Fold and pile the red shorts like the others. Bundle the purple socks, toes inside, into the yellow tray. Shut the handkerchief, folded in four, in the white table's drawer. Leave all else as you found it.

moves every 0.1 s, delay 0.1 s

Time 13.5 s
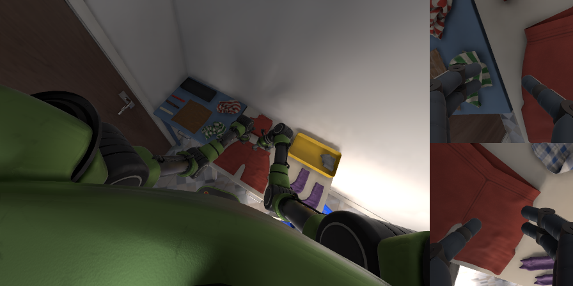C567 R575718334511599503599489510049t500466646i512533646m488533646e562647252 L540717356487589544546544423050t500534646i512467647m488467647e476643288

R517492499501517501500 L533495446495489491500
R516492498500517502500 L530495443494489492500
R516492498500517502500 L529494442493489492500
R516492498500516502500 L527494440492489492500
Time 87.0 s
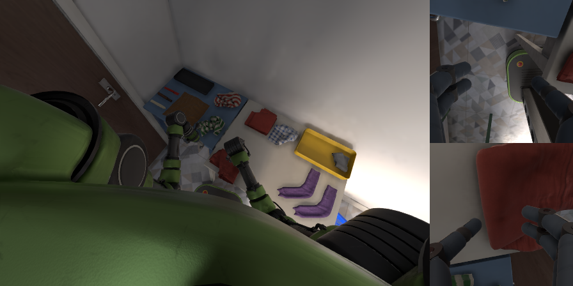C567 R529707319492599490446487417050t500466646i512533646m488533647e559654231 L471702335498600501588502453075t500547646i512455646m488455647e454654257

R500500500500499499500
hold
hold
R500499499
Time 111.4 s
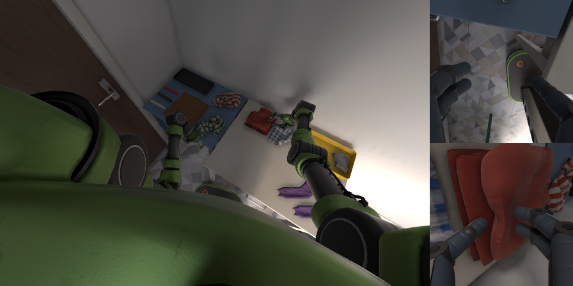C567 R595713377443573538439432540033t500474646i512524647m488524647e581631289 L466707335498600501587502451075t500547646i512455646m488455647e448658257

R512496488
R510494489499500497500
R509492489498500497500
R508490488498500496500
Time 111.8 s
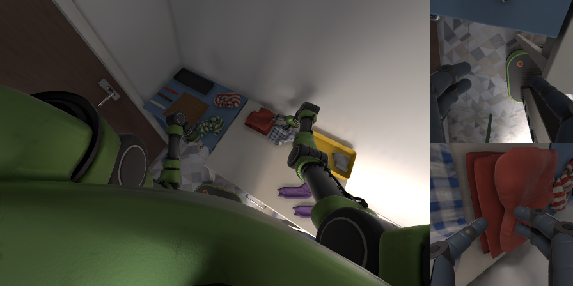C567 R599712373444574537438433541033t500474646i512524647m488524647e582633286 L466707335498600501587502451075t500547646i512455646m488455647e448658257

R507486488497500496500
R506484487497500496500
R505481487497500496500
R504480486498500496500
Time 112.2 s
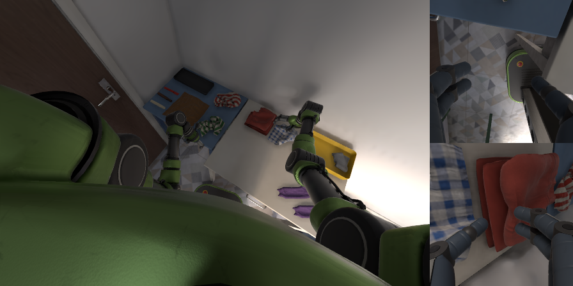C567 R602708370448578535435437543033t500474646i512524647m488524647e581636283 L466707335498600501587502451075t500547646i512455646m488455647e448658257

R503479486498500496500
R502483489498500497500
R501489493
hold
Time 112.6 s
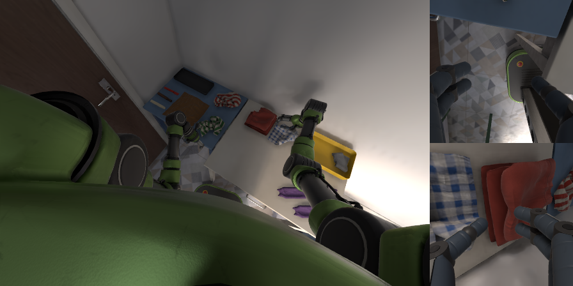C567 R603702366451581533433441545033t500474646i512524647m488524647e579640279 L466707335498600501587502451075t500547646i512455646m488455647e448658257

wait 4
R499499499
hold
hold
B500499499
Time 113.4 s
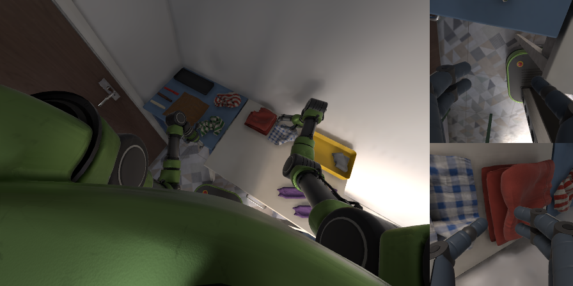C567 R607697368450581531432441543033t500474646i512524647m488524647e584635281 L470702335498600501588502453075t500547646i512455646m488455647e454654256

B499493496
B497482490
B495469484
B494458478
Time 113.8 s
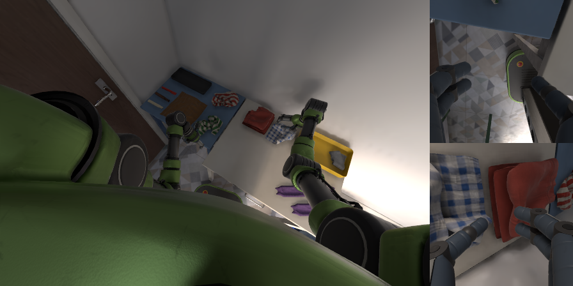C567 R606701364452581532433442546033t500474646i512524647m488524647e581640278 L469707334499600501587501451075t500547646i512455646m488455647e450658256

R505501497 B493449473
B491442469
B490437467
B489435465
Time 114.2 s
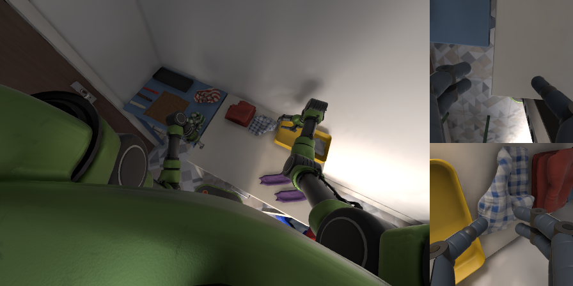C567 R612695365451581532433441545033t500474646i512524647m488524647e584633280 L475700335498600501587502451075t500547646i512455646m488455647e453651257

B489434464
B489435464
B490438467
B491444470
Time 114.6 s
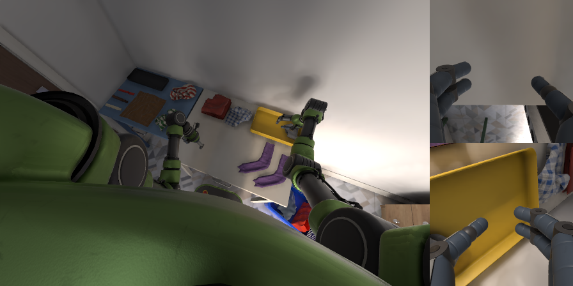C567 R611697363451581533433441545033t500474646i512524647m488524647e582635278 L474702333498600501587502451075t500547646i512455646m488455647e452653256

B492452474
R497498500 B494462478
B496472484
B498484491
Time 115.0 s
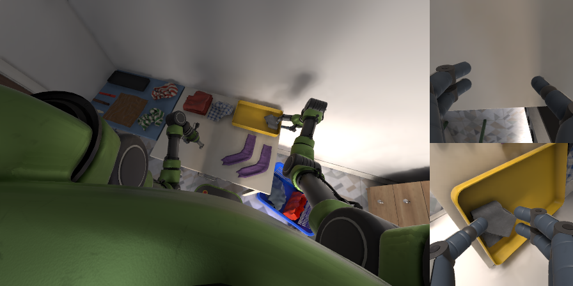C566 R607701370450581532432441544033t500474646i512524647m488524647e581639284 L470705338498600501588502452075t500547646i512455646m488455647e451657260

hold
hold
hold
hold
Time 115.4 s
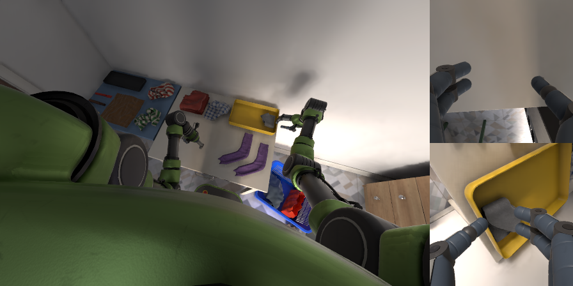C567 R602696365451581532432441544033t500474646i512524647m488524647e579635278 L466702333498600501588502452075t500547646i512455646m488455647e449653254

hold
hold
hold
hold
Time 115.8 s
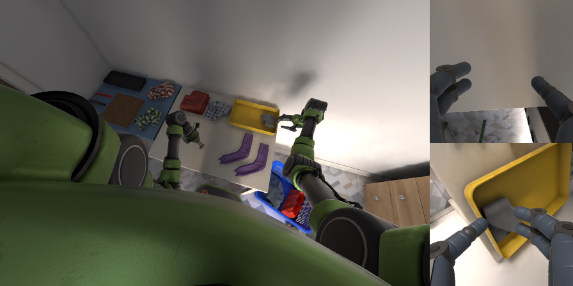C567 R603696364451581532432441544033t500474646i512524647m488524647e580635277 L467702332498600501588502452075t500547646i512455646m488455647e449653254

hold
R498499499500502500500t500501500i500499500m500499500 L501499499t500498500i500503500m500502500
R498498498501505501500t500504499i500497499m500498499 L504499498500501500500t500489500i500511500m500511500
R497498497502509502500t500501500i500499500m500499500 L508498496500502500500t500488500i500512500m500512500
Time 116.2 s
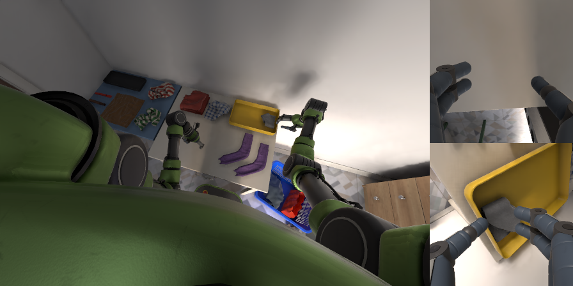C567 R603696364451581532433441545032t500475646i512523647m488524647e580635277 L467702332498600501588502452073t500546646i512456646m488455647e450653254

R496498496502512503500m500499500 L511498495500503500500t500488500i500512500m500512500
R495498495502516504500 L515497494500504500500t500488500i500512500m500512500
R494497495502520504500 L518497494500504500500i500507500m500508500
R493497494503523505500 L520496493500505500500t500491498i500506499m500507499
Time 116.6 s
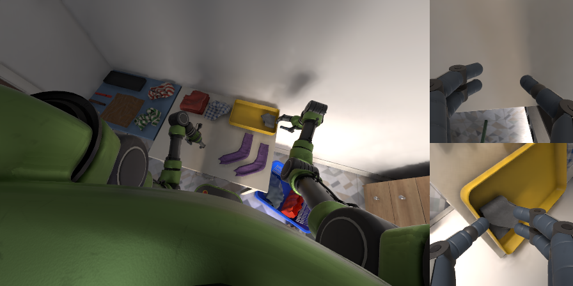C567 R602696364453579540441438552030t500476645i512523647m488523646e578637274 L471701331498600501586502449043t500531646i512471647m488470647e449653254

R493497494503524505500 L522496492500505500500t500497500i500503500m500503500
R493497493502525506500 L523496491500506499500t500493498i500505499m500505499
R493497492502525507500 L524497491500506499500t500484495i500513497m500513497
R493498492501525507500 L524497491500506499500t500498500i500501500m500502500
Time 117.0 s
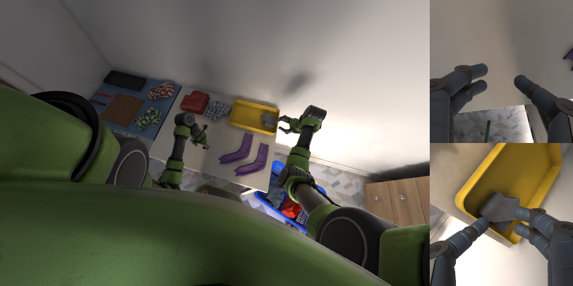C567 R600695363461576552457434562030t500476646i512523647m488523646e575642267 L477700329498600501584502445032t500525645i512475646m488475646e448653253

R493498492501525507500 L524497491500506500500t500492498i500507499m500507498
R493498492500525507500 L524497491500505500500t500508503i500496502m500495502
R493498491500526507500 L524497491500505500500
R494498491499526508500 L524498490500505499500
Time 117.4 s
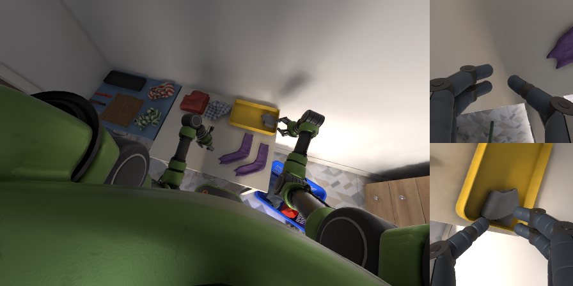C567 R598694361473572564484431571030t500476646i512523647m488523646e572645261 L486699327498600501580502440021t500519644i512480646m488480646e448653254

R494499490499525508500 L524498490500506499500
R494500490499525508500 L524499490500506499500
R494500490498525508500 L524499490500506499500i500499500
R493501490498525508500 L524499490500505499500
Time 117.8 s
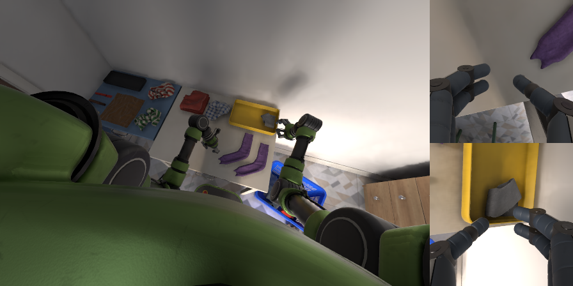C567 R597694358485571569510432573030t500476646i512523647m488523646e569648256 L493699324499600502576502435029t500523645i512478647m488477647e447653255

R494501490497525508500 L524499489500506500500
R493502489497524509500 L524500489500506500500
R493502488496524509500 L524501488500506500500
R493503488496524509500 L524501488500505499500
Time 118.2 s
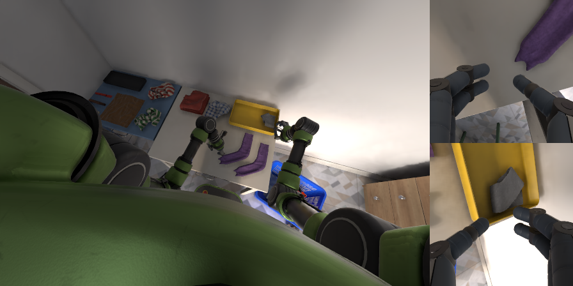C567 R595695355498573569536436568030t500476646i512523647m488523646e566649251 L501699321499600502571502430029t500523645i512477647m488477647e447653257

R493503488495524509500 L524501488500505499500
R493504488495524509500 L523502488500505499500
R492504487494524509500 L524502488500506500500
R492505487494523509500 L524503488499506500500
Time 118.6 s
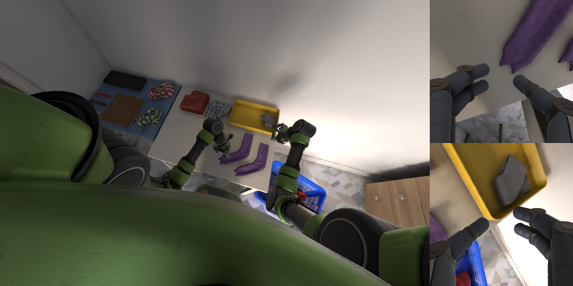C567 R594696351508577564559445559030t500476646i512523647m488523646e564650248 L509699317499600502567502426029t500523645i512477647m488477647e448653259

R492505487493523510500 L524503488499506499500
R492506487493523510500 L523504487499506499500
R492506487492523510500 L523504487500505499500
R491506486492523510500 L524504487500505500500
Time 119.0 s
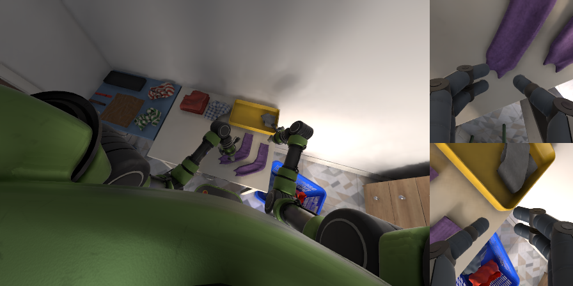C567 R591698347515582555577456545030t500476646i512523647m488523646e563651245 L516701313499600501562501422029t500523645i512477647m488477647e449653261

R491506486492522510500 L524505486500505500500
R491507486491522510500 L523505486500506500500
R491507486491522510500 L523505486500506499500
R491508485490522510500 L523505486500506499500
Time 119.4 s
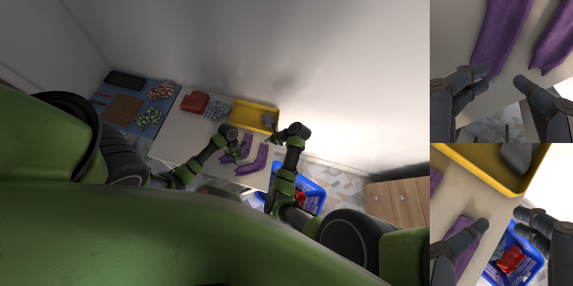C567 R589701343518589542591468528030t500476646i512523647m488523646e562651244 L524702309499600501558501418029t500523645i512477647m488477647e452653263

R490508485490521511500 L523506485499506499500
R490508485489521511500 L523506485499506500500
R489508485489521511500 L523506485499505500500
R489508485489521511500 L523507485500505500500
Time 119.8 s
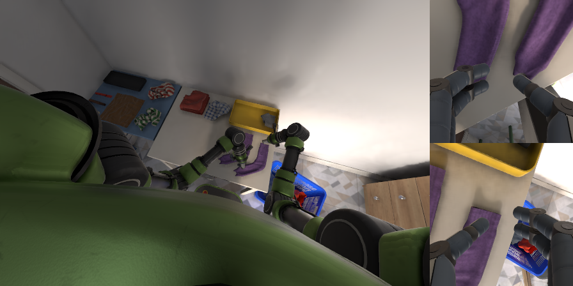C567 R586704338516595528598481508030t500476646i512523647m488523646e561651244 L532704305500600501552501415029t500523645i512477647m488477647e455653265

R489508485489520510500 L522507485500505499500
R489507486488519510500 L522507485500505499500
R490507487489518510500 L520506486499505499500
R491506488490516509500 L518505487499505500500
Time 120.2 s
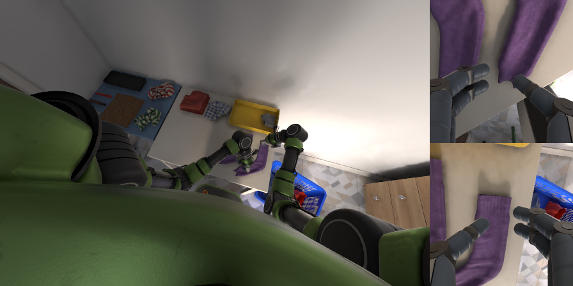C567 R582706333509599513599492488030t500476646i512523647m488523646e561652244 L539707300500600501547501412029t500523645i512477647m488477647e458653267

R492505489491513508500 L515504489500504500500
R493504491493510506500 L511504491500503500500
R495502493494508505500 L508503493500502499500
R496501496
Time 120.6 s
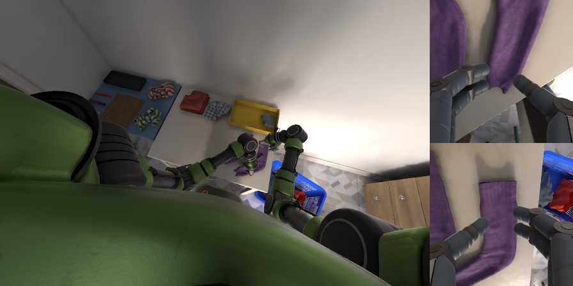C567 R580708330502600503597498475030t500476646i512523647m488523646e562651244 L543708297499600500544500410029t500523645i512477647m488477647e462652268

hold
hold
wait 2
R499501499 L500501499500501500500
R499503499 L500503499
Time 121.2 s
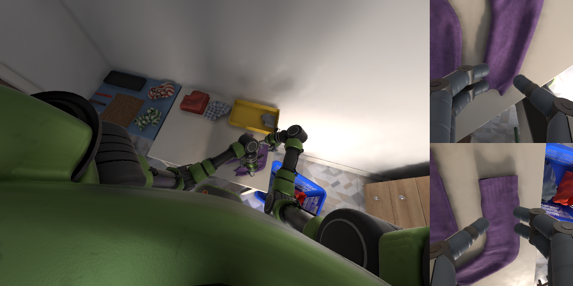C567 R579709329500600500596500471030t500476646i512523647m488523646e562651244 L545709296500600500543500410029t500523645i512477647m488477647e462652269

R499506499 L500507499500502500500
R498509498 L499510499500503500500
R498512498 L499513499500504500500
R498515498 L499515499500504500500
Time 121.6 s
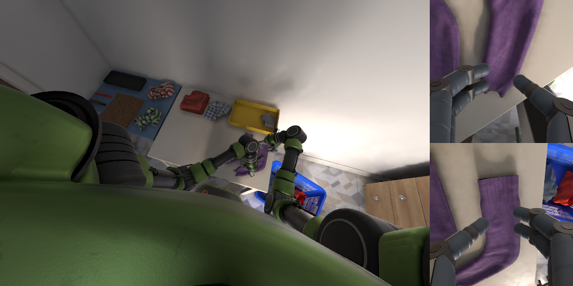C567 R579710329500600500596500471030t500476646i512523647m488523646e562651244 L545710296500600500541500409029t500523645i512477647m488477647e463652269

R498516498 L499516499500504500500
R497517498 L499516499500504500500
R497515498 L499515499500504500500
R497514498 L500513499500504500500
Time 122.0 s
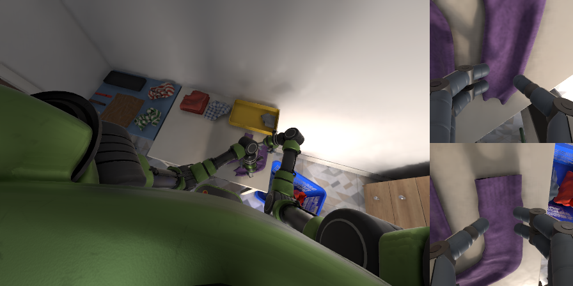C567 R579715329500600500596500471030t500476646i512523647m488523646e562651244 L545716296500600500537500407029t500523645i512477647m488477647e464652270

R498510498 L500511499
R499508499 L500508499501502500500
R499504499
hold
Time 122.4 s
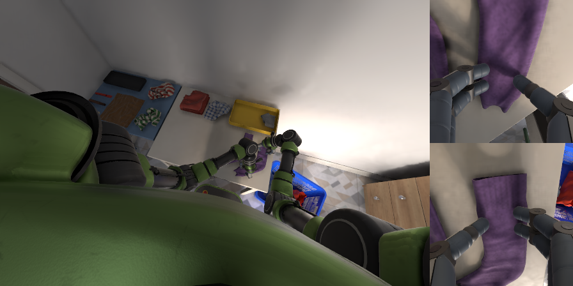C567 R578719328500600500596500471030t500476646i512523647m488523646e562651244 L545720296500600500534500406029t500523645i512477647m488477647e465652270

L499500499500501499500t500501500
hold
hold
L499501500500500500500
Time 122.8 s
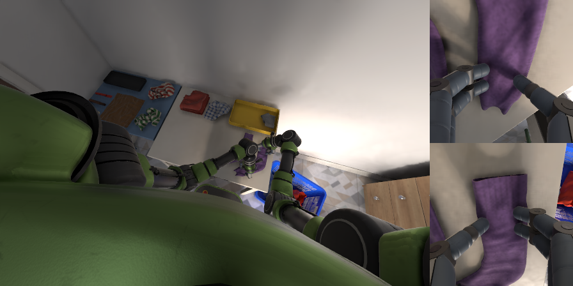C567 R578720328500600500596500471030t500476645i512523647m488523646e562651244 L545720296500600500533500405030t500524645i512477647m488477647e465652270

Rt500505500i500495500m500496500 Lt500496500i500505500m500505500
R499501499
Rt500505500i500495500m500496500 Lt500496500i500505500m500505500
Rt500505500i500495500m500496500 Lt500496500i500505500m500505500
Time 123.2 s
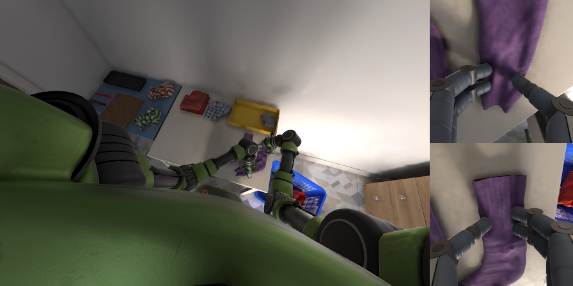C567 R578720328500600500596500471023t500480645i512519646m488520646e562651244 L545720296500600500533500405023t500521645i512481647m488481647e465652270

Rt500505500i500495500m500496500 Lt500496500i500505500m500505500
Rt500505500i500495500m500496500 Lt500496500i500505500m500505500
Rt500505500i500495500m500496500 Lt500496500i500505500m500505500
Rt500505500i500495500m500496500 Lt500496500i500505500m500505500
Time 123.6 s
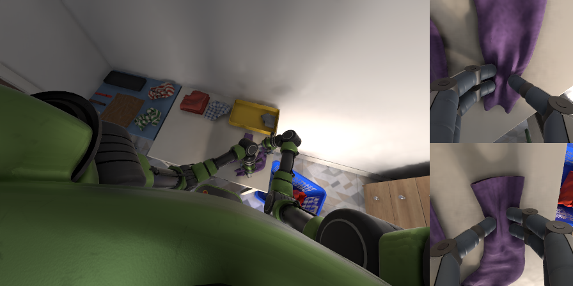C567 R578720328500600500596500471013t500485645i512514646m488516646e562651244 L545720296500600500533500405014t500517645i512486647m488486647e465652270

Rt500505500i500495500m500496500 Lt500496500i500505500m500505500
Rt500505500i500495500m500496500 Lt500496500i500505500m500505500
Rt500505500i500495500m500496500 Lt500496500i500505500m500505500
Rt500505500i500495500m500496500 Lt500496500i500505500m500505500
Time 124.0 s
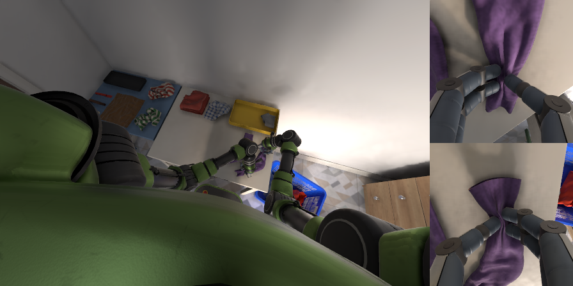C567 R578720328500600500596500471002t500491645i512509647m488511646e562651244 L545720296500600500533500405003t500512645i512491647m488492647e465652270

Rt500505500i500495500m500496500 Lt500496500i500505500m500505500
Rt500501500i500494500m500495500 Lt500496500i500505500m500505500
Ri500493499m500495500 Lt500495500i500506500m500505500
Ri500498499m500494500 Lt500497500
Rm500494500 Lt500488494i500511495m500510495
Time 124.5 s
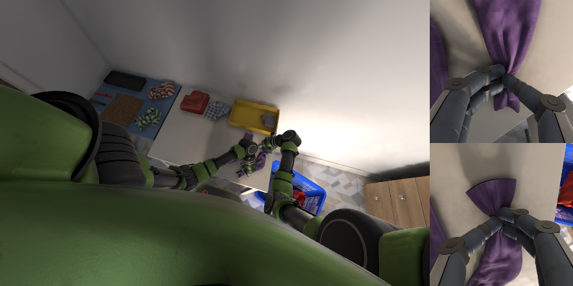C567 R578720328500600500596500471000t500491646i512506648m488508647e562651244 L545720296500600500533500405000t500509646i512496648m488496648e465652270

Rm500493499 Lt500476486i500519489m500519489
Rt500513494i500489495m500491495 L499502499t500469479i500525484m500526484
Rt500524486i500480490m500483490 Lt500473482i500523486m500523486
Rt500532479i500473485m500476485 Li500522487
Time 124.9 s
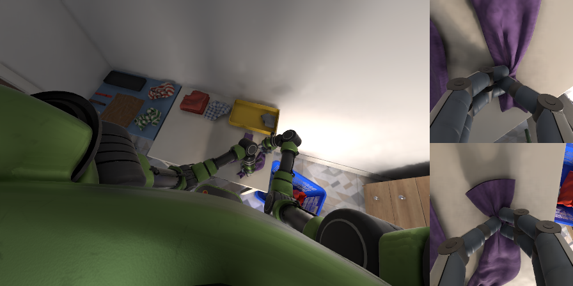C567 R578720328500600500596500471000t500492646i512505647m488504647e562651244 L545720296500600500533500405000t500503643i512500645m488501645e465652270

Rm500477486 Lt500476484m500520488
hold
Ri500476486
Rm500478487
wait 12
R499498499 L499498500
R499495500 L499495500
R499490500 L498490500
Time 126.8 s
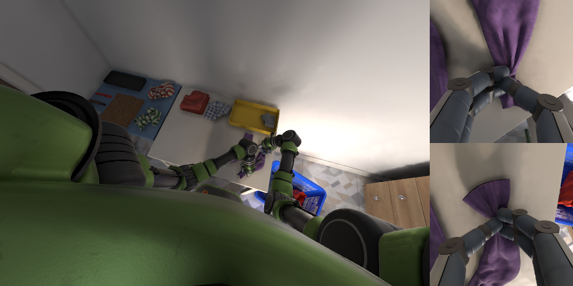C567 R578720328500600500596500471000t500493645i512504646m488503646e562651244 L545720296500600500533500405000t500503643i512501645m488502645e465652270

R498486501 L498486501
R496483502 L497484502
R495483502 L496483503
R494484504 L494484504
